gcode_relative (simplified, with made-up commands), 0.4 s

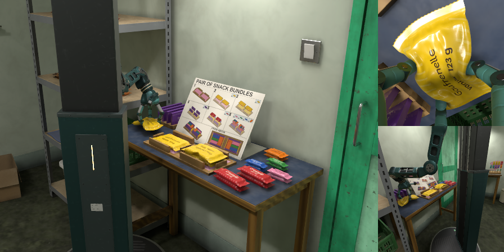R 398 -147 49, 0 0 -100, 38 92 0, 69, tips 0 -47 152, 36 21 153, -33 19 153. Base. Camera -1532 -385 730, 94 2 -34, 2 -100 1

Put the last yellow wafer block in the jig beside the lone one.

G91 G1 X-54.6 Y-33.8 Z25.2 A0.0 B0.5 C1.3 S53.3
